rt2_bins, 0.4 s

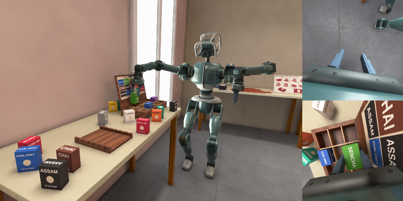R 655 -424 158, 26 -1 -97, 6 -100 2, 43. L 449 297 152, 1 -1 -100, -100 8 -1, 51. Base. Camera 1764 329 405, -86 -47 -22, -48 88 2

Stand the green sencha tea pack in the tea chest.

0 128 127 80 128 128 128 158 128 128 128 128 128 128 137 128 128 128
